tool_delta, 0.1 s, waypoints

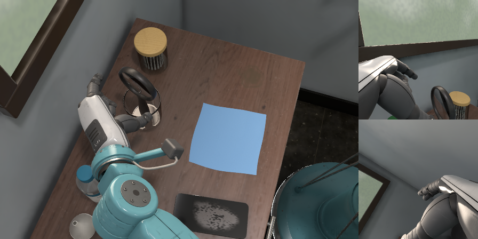R 442 487 605, -99 3 -11, -10 28 95, 96, tips 15 -12 123, 21 106 124, 4 106 125. L -112 552 286, 21 67 72, 77 34 -54, 63, tips 15 6 124, 16 -100 125, 6 -44 74. Camera 763, -2 91 40, 100 2 0

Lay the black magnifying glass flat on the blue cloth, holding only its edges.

R500500500 L500500509500500500501t500501500i500500500m500500500
